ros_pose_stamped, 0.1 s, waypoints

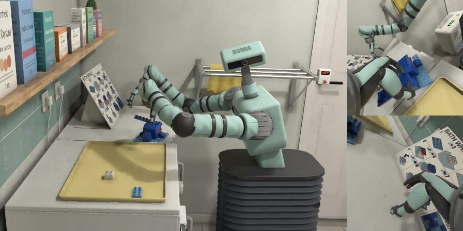R 640 -414 926, -1 0 -100, 86 51 -1, 64, tips 13 1 104, 18 78 105, 3 78 105. L 538 -12 958, 1 1 -100, 9 100 1, 16, tips 14 -19 91, 14 -58 92, 5 -37 53. Base. Camera 497 1695 1527, -3 -95 -30, -100 2 4
right_pose: {position: {x: 0.6395, y: -0.4144, z: 0.9261}, orientation: {x: -0.495, y: -0.869, z: 0.002, w: 0.003}}
right_gripper: {position: 0.0641}
right_thumb: {thumb_x: 0.0130, thumb_y: 0.0008, thumb_z: 0.1041}
right_index: {index_x: 0.0181, index_y: 0.0775, index_z: 0.1055}
right_middle: {middle_x: 0.0033, middle_y: 0.0776, middle_z: 0.1052}
left_pose: {position: {x: 0.5382, y: -0.0124, z: 0.9585}, orientation: {x: 0.047, y: 0.999, z: 0.003, w: 0.003}}
left_gripper: {position: 0.0159}
left_thumb: {thumb_x: 0.0138, thumb_y: -0.0188, thumb_z: 0.0911}
left_index: {index_x: 0.0141, index_y: -0.0577, index_z: 0.0918}
left_middle: {middle_x: 0.0054, middle_y: -0.0368, middle_z: 0.0533}
base: {forward: 0.0000, left: 0.0000, turn_left: 0.000}

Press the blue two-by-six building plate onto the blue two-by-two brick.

right_gripper: {position: 0.0643}
right_thumb: {thumb_x: 0.0123, thumb_y: 0.0003, thumb_z: 0.1039}
right_middle: {middle_x: 0.0033, middle_y: 0.0775, middle_z: 0.1051}
left_pose: {position: {x: 0.5298, y: -0.0303, z: 0.9365}, orientation: {x: 0.165, y: 0.986, z: 0.003, w: 0.002}}
left_gripper: {position: 0.0055}
left_thumb: {thumb_x: 0.0137, thumb_y: -0.0254, thumb_z: 0.0883}
left_index: {index_x: 0.0156, index_y: -0.0485, index_z: 0.0894}
left_middle: {middle_x: 0.0054, middle_y: -0.0373, middle_z: 0.0528}
base: {forward: 0.0000, left: -0.0003, turn_left: 0.000}
